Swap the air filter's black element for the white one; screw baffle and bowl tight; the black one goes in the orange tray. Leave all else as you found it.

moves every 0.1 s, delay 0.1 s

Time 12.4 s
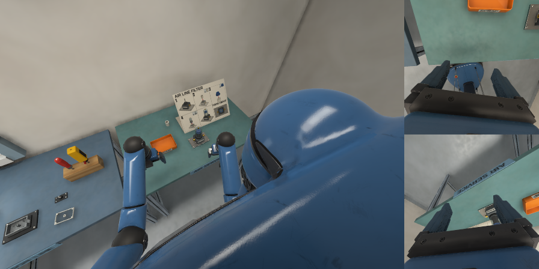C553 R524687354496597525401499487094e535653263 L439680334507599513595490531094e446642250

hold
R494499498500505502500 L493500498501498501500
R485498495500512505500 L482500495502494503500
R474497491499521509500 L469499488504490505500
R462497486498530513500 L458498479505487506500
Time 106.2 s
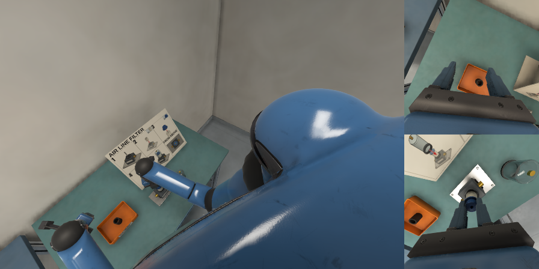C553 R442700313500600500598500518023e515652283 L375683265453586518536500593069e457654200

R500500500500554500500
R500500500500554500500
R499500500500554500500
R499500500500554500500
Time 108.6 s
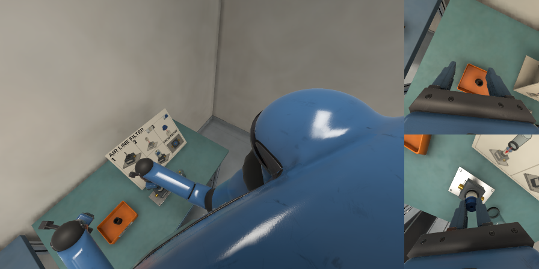C553 R442701313500600500497500600023e515652283 L375683265453586518536500593069e457654200

R500500500500511500500
R500500500500502500500
hold
hold
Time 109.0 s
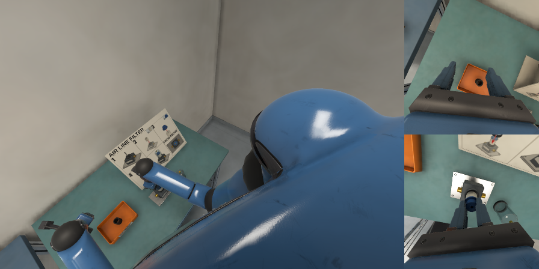C553 R442701313500600500516500599030e515652283 L375683265453586518536500593069e457654200

hold
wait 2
R500499500500477500500
R500499500500454500500
R500500500500446500500
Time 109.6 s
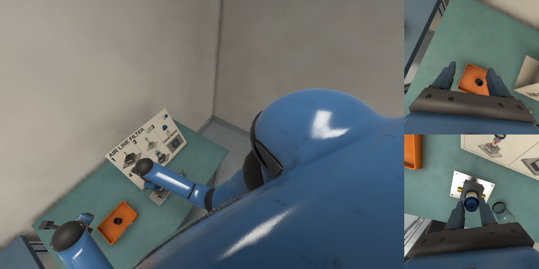C553 R442700313500600500491500600034e515652283 L375683265453586518536500593069e457654200

R501500500500445500500
R501500500500445500500
R500500500500446500500
R500500500500446500500
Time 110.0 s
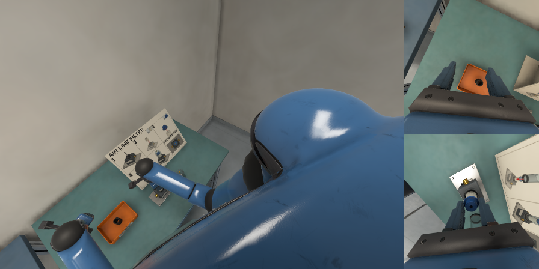C553 R442701313500600500427500568034e515652283 L375683265453586518536500593069e457654200

R500499500500445500500
R500499500500445499500
R500500500500446499500
R500500500500446500500
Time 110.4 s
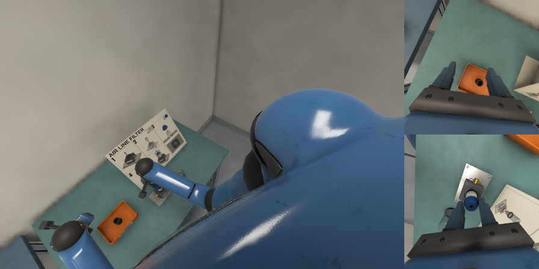C553 R442700313500600500400500492034e515652283 L375683265453586518536500593069e457654200

R500500500500446500500
R500500500500445500500
R500500499499445500500
R501500499500446500500
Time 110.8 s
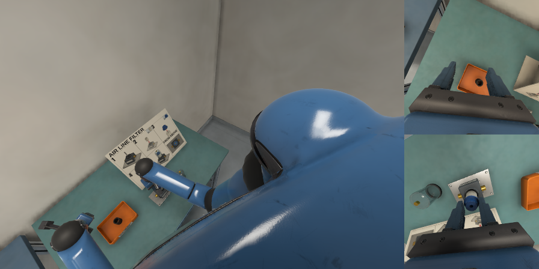C553 R442701313500600500448500415034e515652283 L375683265453586518536500593069e457654200

R500499500500446500500
R500499500500445500500
R500500500500446500500
R500500500500446500500
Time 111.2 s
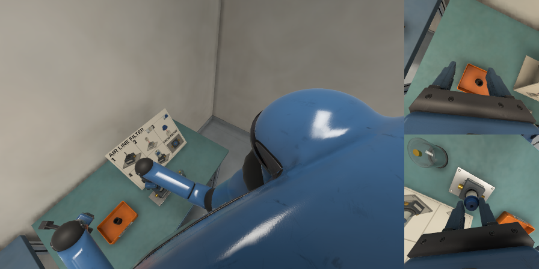C553 R442700313500600500528500404034e515652283 L375683265453586518536500593069e457654200

R500500500500445500500
R500500500500445500500
R501500500500446500500
R500499500500446500500
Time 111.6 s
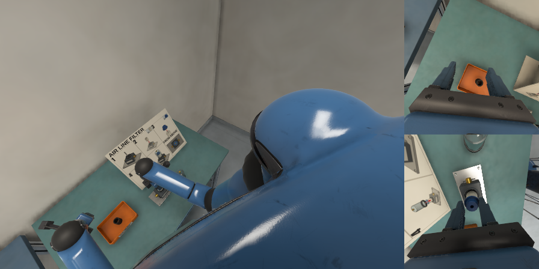C553 R442701313500600500585500447034e515652283 L375683265453586518536500593069e457654200

R500500500500445500500
R500500500500445500500
R500500500500450500466
R500499500500470500500
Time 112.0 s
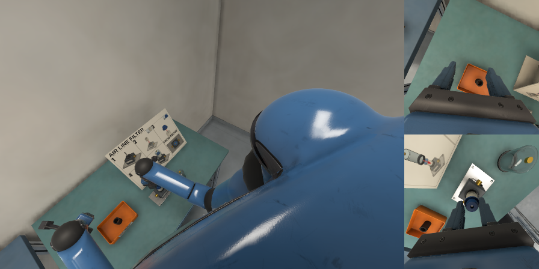C553 R442701313501600500593499537034e515652283 L375683265453586518536500593069e457654200

R500499500500495500500
R500500500500522501500
R500500500500544501500
R500500499500553500500
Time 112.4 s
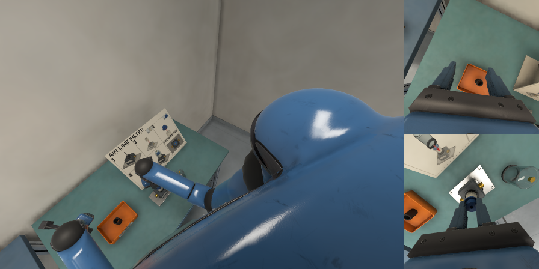C553 R442701313500600500592500538023e515652283 L375683265453586518536500593069e457654200

R500500499500554500500
R500500499500554500500
R499500500500554500500
R499500500500554500500
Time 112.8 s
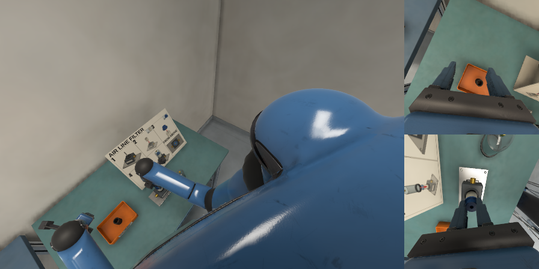C553 R442701313500600500591500459023e515652283 L375683265453586518536500593069e457654200

R499500500500554500500
R499500500500554500500
R499500500500554500500
R499500500500554500500
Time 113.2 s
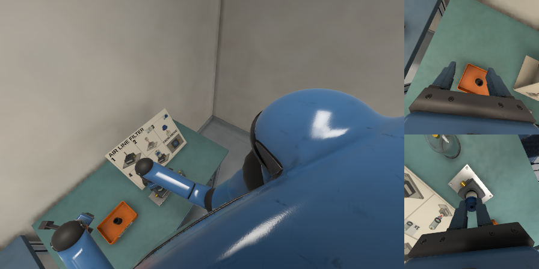C553 R442701313500600500532500405023e515652283 L375683265453586518536500593069e456654200

R499500500500554500500
R499500500500555500500
R499500501501555500500
R499500501501554500500
